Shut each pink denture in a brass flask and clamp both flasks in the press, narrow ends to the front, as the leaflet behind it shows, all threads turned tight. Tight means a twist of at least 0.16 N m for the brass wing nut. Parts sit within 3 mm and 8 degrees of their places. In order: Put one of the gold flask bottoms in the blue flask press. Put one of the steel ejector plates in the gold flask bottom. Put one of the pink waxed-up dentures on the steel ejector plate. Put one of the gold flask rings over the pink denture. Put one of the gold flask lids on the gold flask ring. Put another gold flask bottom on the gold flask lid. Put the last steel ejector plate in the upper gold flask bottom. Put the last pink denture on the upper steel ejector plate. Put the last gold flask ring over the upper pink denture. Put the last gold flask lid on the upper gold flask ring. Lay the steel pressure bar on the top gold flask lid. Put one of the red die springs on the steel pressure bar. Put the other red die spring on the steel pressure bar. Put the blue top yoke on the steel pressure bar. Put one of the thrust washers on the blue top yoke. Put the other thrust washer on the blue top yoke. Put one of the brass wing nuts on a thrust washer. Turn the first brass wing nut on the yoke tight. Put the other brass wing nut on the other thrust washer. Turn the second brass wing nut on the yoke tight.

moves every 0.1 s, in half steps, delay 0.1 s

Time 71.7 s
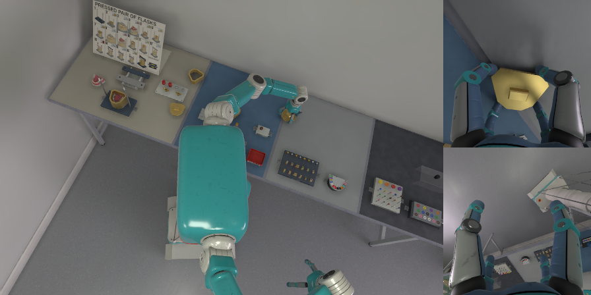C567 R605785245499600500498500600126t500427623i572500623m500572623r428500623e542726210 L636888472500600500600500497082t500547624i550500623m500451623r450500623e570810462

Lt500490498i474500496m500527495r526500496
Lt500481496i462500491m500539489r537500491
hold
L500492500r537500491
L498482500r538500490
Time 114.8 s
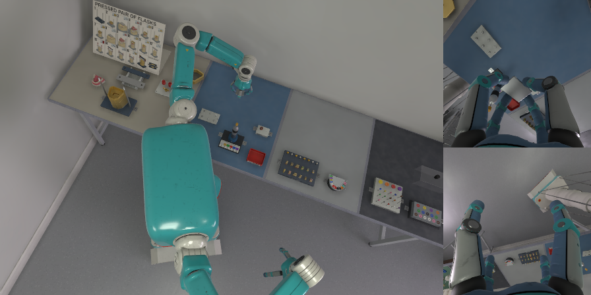C567 R580785253499600500488500599126t500427623i572500623m500572623r428500623e527725212 L555831465500600500525500597029t500521622i526500623m500478622r475500623e489755479

R498498500 Li492501497r508501497 B448499431
Li492501497r508501497 B457498438
Li492501497r508501497 B469498447
R508500500 Li492501498r508501498 B483499461
Li492501498r508501498 B491499481
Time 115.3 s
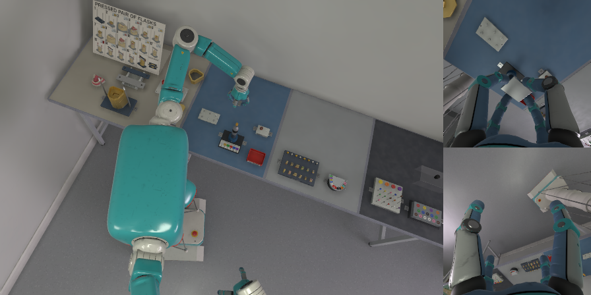C567 R543785237500600500504500600126t500427623i572500623m500572623r428500623e482725206 L552831451500600500540500592029t500521622i526500622m500478622r475500623e489755476

R508500504 L502500502i492501498r508501498 B488500503
L496498504500498500500i492501497r508501497 B479499521
Li492502497r508502497 B469499534
R486492500 L484492502i492502497r508502497 B461501541
R496496500 Li492502497r508502497 B454502554
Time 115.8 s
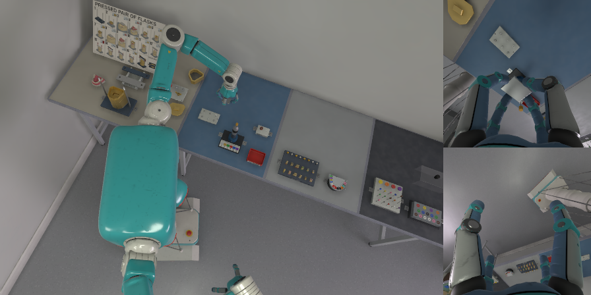C567 R539785242499600500498500600126t500427623i572500623m500572623r428500623e477725206 L534831456499600500533500594029t500521622i526500622m500478622r475500623e473755476

Li492502497m500503499r508502497 B448501570
L500500502i492502498r508502497 B443501580
R496498500 L494496500i492502498r508502497 B441502583
Li492502497r508502497 B440503589
Li491502497r508502497 B441502598
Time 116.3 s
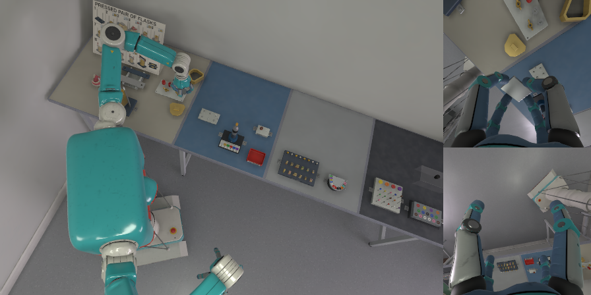C567 R524785257500600500475500597126t500427623i572500623m500572623r428500623e472725209 L471831465500600500511500599029t500521622i526500623m500478622r475500623e404755469

Li491502497r508502497 B443501602
Li492502497r508502497 B448501598
R500498496 Li492502497r508502497 B455503587
Li492502497r508502497 B461503580
Li492502497r508502497 B470502569
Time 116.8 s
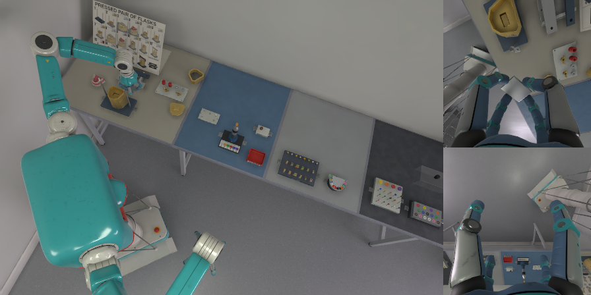C567 R513785272500600500456500590126t500427623i572500623m500572623r428500623e472725213 L418831463500600500490500600029t500521622i526500622m500478622r475500623e356755455

R502498498 Li492502498r508502498 B479503556
L504498498i492502498r508502498 B490503539
R504500500 Li492502498m500502500r508502498 B504504531
R504500504 L506500504i492502497r508502497 B520503533
Li492502497m500503499r508502497 B534502535
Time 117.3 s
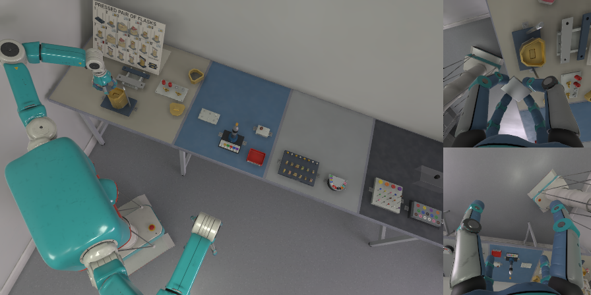C567 R514785288500600500442500582126t500427623i572500623m500572623r428500623e480725222 L390831463500600500475500597030t500521622i526500623m500478623r475500623e328755444

Li492502497r508502497 B540501533
Li492502498r508502497 B539500535
Li492502498r508502497 B528501525
Li492502497r508502497 B513502505
R490494490 L494494494i491502497r508502497
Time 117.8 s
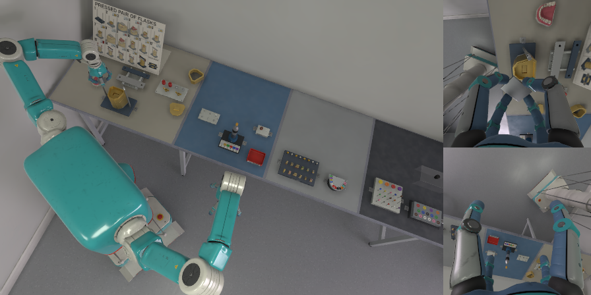C567 R533785318499600499431500573126t500427623i572500623m500572623r428500623e508725248 L386831473499600499462500592029t500521622i526500623m500478622r475500623e323755443

Li491502497r508502497
Li492502497r508502497
Li492502497r508502497
L502500502i492502497r508502497
Li492502497r508502497
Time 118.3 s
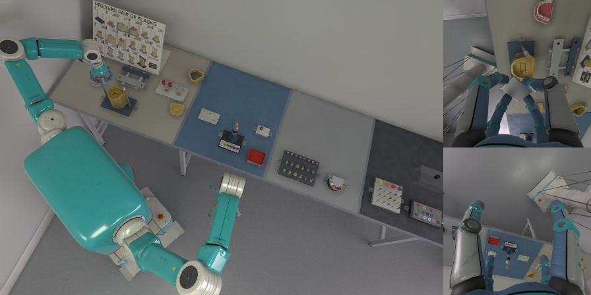C567 R532785316500600499432500574126t500427623i572500623m500572623r428500623e508725248 L387831474500600500463500593029t500521622i526500623m500478622r475500623e325755445

Li492502497r508502497
Li492502497r508502497
Li492502497r508502497
L502498502500504500500i492502498r508502497 B500500500
L512498510500526500500i492502498r508502497
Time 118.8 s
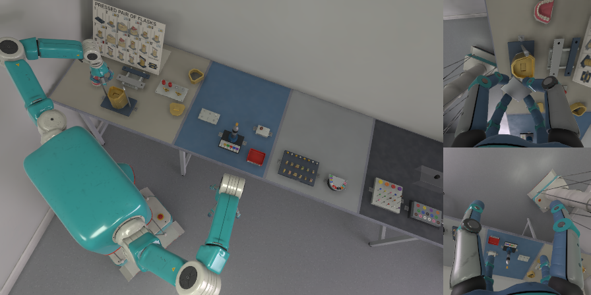C567 R532785315500600499432500574126t500427623i572500623m500572623r428500623e508725247 L387831473500600500463500593029t500521622i526500622m500478622r475500623e325755445

L522498520500550500500i492502498r508502497
L524498522500568500500i491502497r508502497
L524498520500578498500i491502497r508502497
L524498520500568498500i491502497r508502497
L522498520500552500500i491502497r508502497
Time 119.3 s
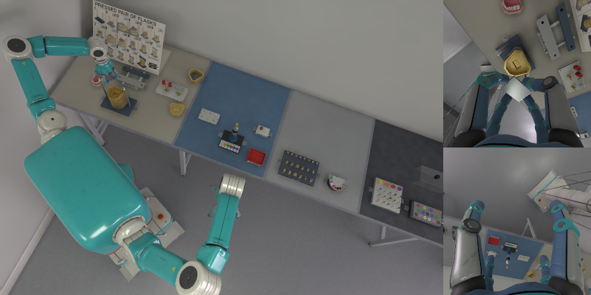C567 R532785315500600499432500574126t500427623i572500623m500572623r428500623e508725248 L393831478500600499516501599029t500521622i526500623m500478622r475500623e331756449

L514498512502530500500i491502497r508502497
Li491502497r508502497
Li491502497r508502497
Li491502497r508502497
Li491502497r508502497
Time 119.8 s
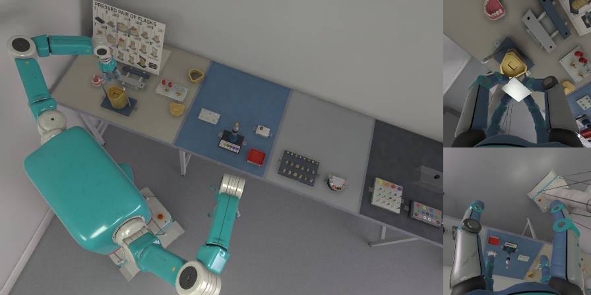C567 R532785315500600499432500574126t500427623i572500623m500572623r428500623e508725247 L395831481500600500534500594029t500521622i526500623m500478622r475500623e334758451

Li491502497r508502497
L498514502i491502497r508502497
L496542506i491502497r508502497
L496574506i491502497r508502497
L500596504i491502497r508502498e526530518
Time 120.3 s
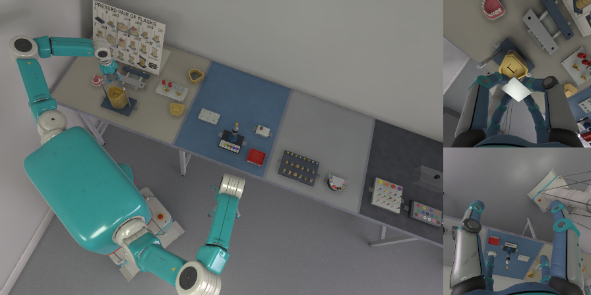C567 R532785315500600499432500574126t500427623i572500623m500572623r428500623e508725247 L395838482500600500534500594029t500521622i526500623m500478622r475500623e334759452

L500594500i491502497r508502498e524530516
L500570498i491502497r508502497e518528512
L498540498i491502497r508502497e514516508
L498516498i491502497r508502497e508506504
Li491502497r508502497
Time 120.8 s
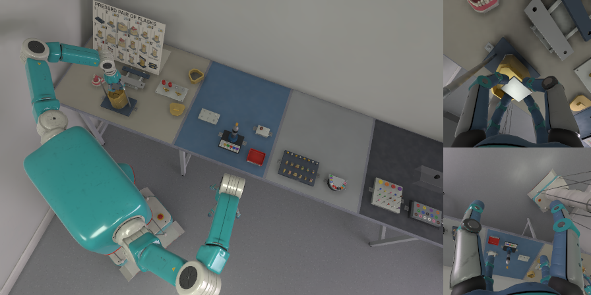C567 R532785315500600499432500574126t500427623i572500623m500572623r428500623e508725247 L395857482499600500534500594029t500521622i526500623m500478622r475500623e340766456

Li491502497r508502497
Li491502497r508502497
Li491502497r508502497
Li491502497r508502497
L498494500i491502497r508502497
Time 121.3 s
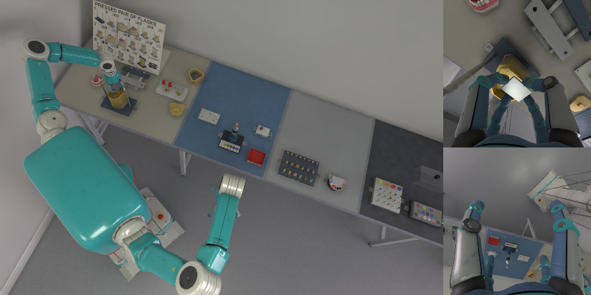C567 R532785315500600499432500574126t500427623i572500623m500572623r428500623e508725247 L395857482500600500534500594029t500521622i526500623m500478622r475500623e340766456

Li491502497r508502497
Li491502497r508502497
L500496498i491502497r508502497
Li491502497r508502497
L498498498i491502497r508502497
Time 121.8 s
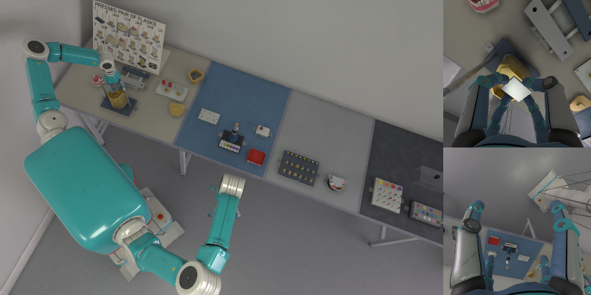C567 R532785315500600499432500574126t500427623i572500623m500572623r428500623e508725247 L395857482500600500534500594029t500521622i526500623m500478622r475500623e340766456

L496504490i491502497r508502497
L494510482i491502497r508502497
L492512480i491502497r508502498
L492512480i491502497r508502498
L494514486i491502497r508502497
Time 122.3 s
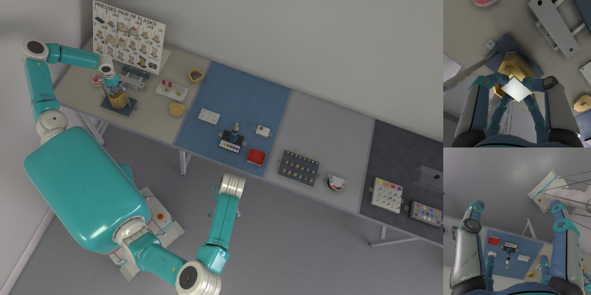C567 R532785315500600499432500574126t500427623i572500623m500572623r428500623e508725247 L394859478500600500534500594029t500521622i526500623m500478622r475500623e339766455

L496514490i491502497r508502497
L498512494498500500500i491502497r508502497
L498508498i491502497r508502497
L498504500i491502497r508502497
L500502500i491502497r508502497
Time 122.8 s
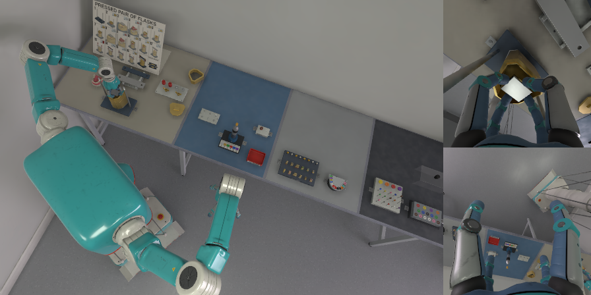C567 R532785315500600499432500574126t500427623i572500623m500572623r428500623e508725247 L393863477500600499534501594029t500521622i526500623m500478622r475500623e339768456

Li491502497r508502497
Li491502497r508502498
Li491502497r507502498
Li491502497r507502498
L500500498i493501498m500502499r506501498
Lt500499500i498500500m500501500r502500500
Lt500501500i501500500m500499500r499500500
Lt500502500i502500500m500498500r497500500
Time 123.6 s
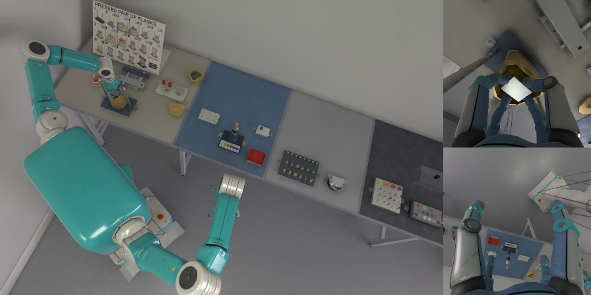C567 R532785315500600499432500574126t500427623i572500623m500572623r428500623e508725247 L393863477500600499534501594030t500521622i526500623m500478622r475500623e339768456

Lt500503500i503500500m500497500
hold
Lr496500501
Li503500500
Lr495500501
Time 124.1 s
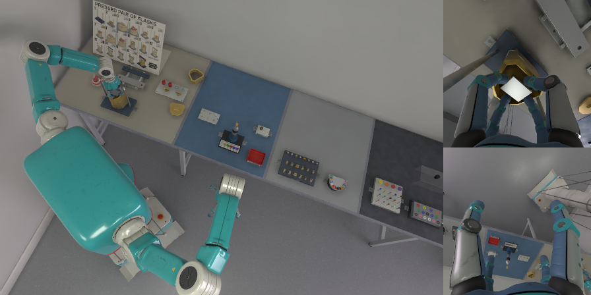C567 R532785315500600499432500574126t500427623i572500623m500572623r428500623e508725247 L393863477500600499534501594035t500523622i527500622m500475623r475500622e339768456

Lt500501500i504500501
L498498498r494500501
L498494498i504500501r493500502
L498488498
L500476500i505500501r493500502
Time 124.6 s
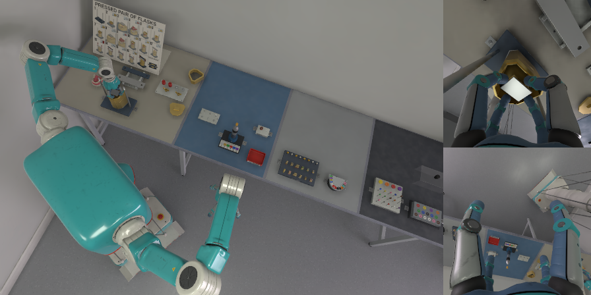C567 R532785315500600499432500574126t500427623i572500623m500572623r428500623e508725247 L393863477500600499534501594036t500524622i528500622m500474623r474500622e339768456

L500468500i502500501
L498466500t500502501i497500500m500498500r502500500
L498468500t500503501
L500476500t500503501
L500484498
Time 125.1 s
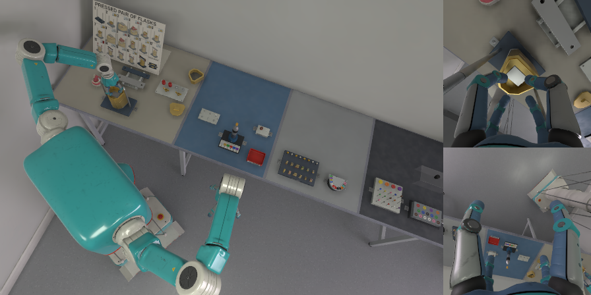C567 R532785315500600499432500574126t500427623i572500623m500572623r428500623e508725247 L393855477500600499534501594040t500526623i529500623m500473623r470500624e337765454

Lm500499500
L498496500t500501500
hold
hold
L500470500t500505500i504500500m500495500r496500499
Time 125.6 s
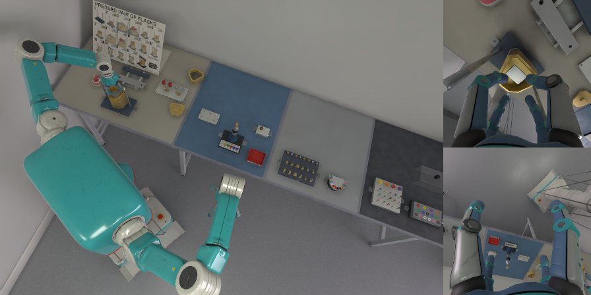C567 R532785315500600499432500574126t500427623i572500623m500572623r428500623e508725247 L393854477500600499534501594043t500528623i528500623m500472623r471500624e336764454

L500438500t500513500i513500500m500487500r488500499
L498406500t500520500i521500500m500479500r480500500
L496390500t500518500i520500500m500481500r481500500
L486400512500504500500t500512500i513500500m500487500r487500500
L472428528500508500500
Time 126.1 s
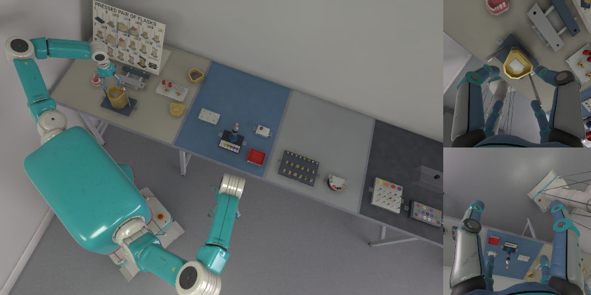C567 R532785315500600499432500574126t500427623i572500623m500572623r428500623e508725247 L393833477500600500534500594083t500548623i548500623m500452623r453500623e332758450

L450478550500514500500
L431522567500520500500
L421552575500530500500
L419562579500540500500
L419568579502546500500
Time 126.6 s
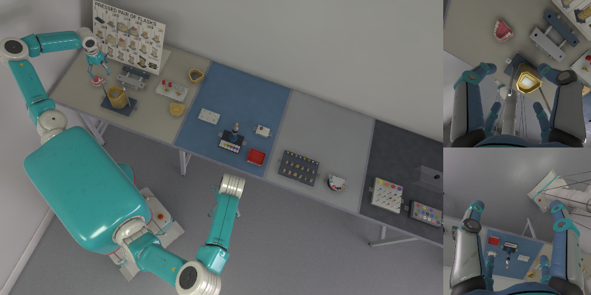C567 R532785315500600499432500574126t500427623i572500623m500572623r428500623e508725247 L376835493500600499552501585090t500552623i551500623m500449623r449500623e327757447

L423574573502546498500e520528518
L434590561502544498500
L450604548502538500500
L470610526502528500500
L488598510502518500500
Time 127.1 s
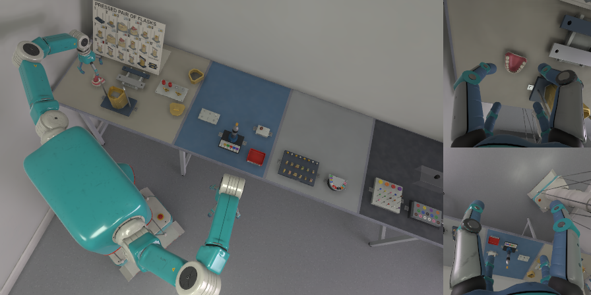C567 R532785315500600499432500574126t500427623i572500623m500572623r428500623e508725247 L359860510500600499580501560090t500552623i551500623m500449623r449500623e333768453

L496574502502512500500
L500550498
L500524498500502500500
hold
hold
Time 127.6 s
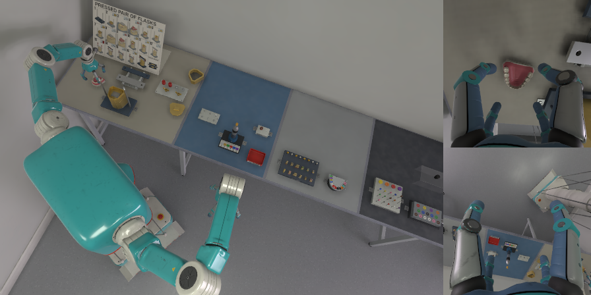C567 R532785315500600499432500574126t500427623i572500623m500572623r428500623e508725247 L358875510500600499585501553090t500552623i551500623m500449623r449500623e339779456

L500496500
L500500500
L498520502500504500500
L494540504500508500500
L496550502
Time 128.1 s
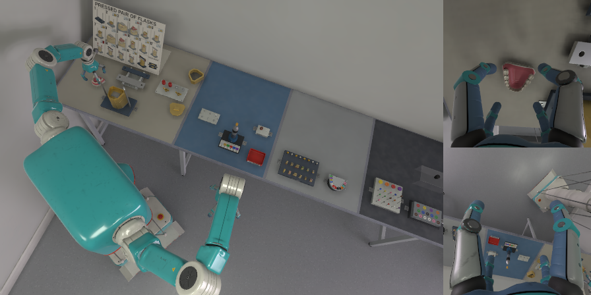C567 R532785315500600499432500574126t500427623i572500623m500572623r428500623e508725247 L358878511500600499586501552090t500552623i551500623m500449623r449500623e340781456

L498548502
L498536500
L500522498
L500510498
hold
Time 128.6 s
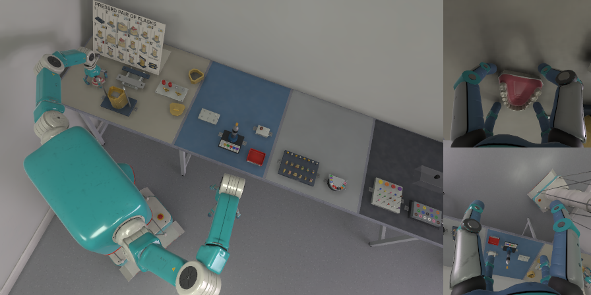C567 R532785315500600499432500574126t500427623i572500623m500572623r428500623e508725247 L358888511500600499586501550090t500552623i551500623m500449623r449500623e344790457

hold
hold
Lt500491500i492500500m500508500r508500500
Lt500487500i488500500m500512500r512500500
Li488500500m500512500r512500500
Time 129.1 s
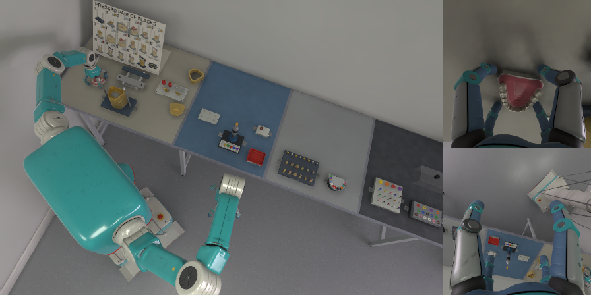C567 R532785315500600499432500574126t500427623i572500623m500572623r428500623e508725247 L358889511500600499586501550082t500547623i548500623m500452623r452500623e344791456

Lt500490500i488500500m500512500r512500500
Lt500499500i498500500m500501500r502500500
Lt500497499i492500499m500506499r508500499
Lt500491498i483500496m500513497r517500496
Lt500487497i479500494m500518495r521500494
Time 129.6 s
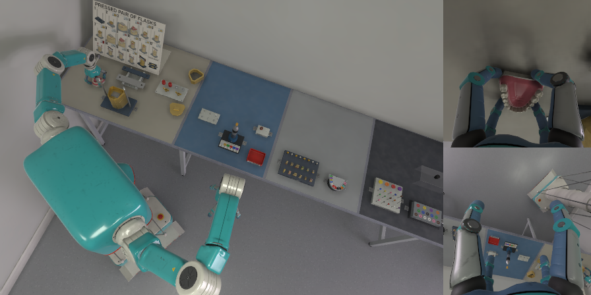C567 R532785315500600499432500574126t500427623i572500623m500572623r428500623e508725247 L358888511500600499586501550062t500538623i541500624m500463623r459500623e344791456

Lt500489497r521500494
Li480500495
L500490500
L500480500
L498458500
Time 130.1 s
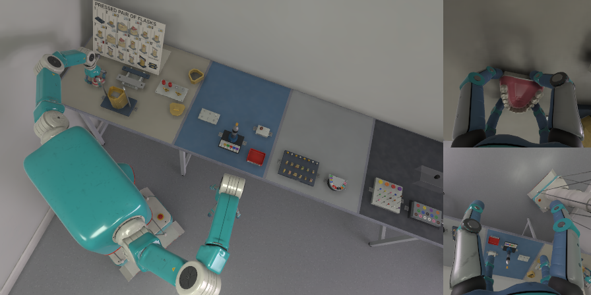C567 R532785315500600499432500574126t500427623i572500623m500572623r428500623e508725247 L358888511500600499586501550059t500536622i540500623m500464623r460500623e344791457

L498430500
L502402498
L504380496
L510370488500498500500
L520368480500494500500
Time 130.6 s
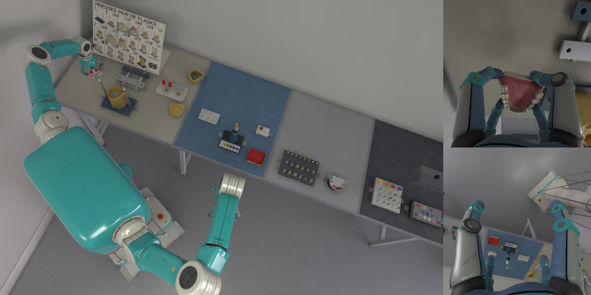C567 R532785315500600499432500574126t500427623i572500623m500572623r428500623e508725247 L359864511500600500586500551059t500536622i540500623m500464623r460500623e337775455

L532378468500494500500
L544386456498492500500
L558398442498492500500
L571416429500494500500
L577440421500494500500
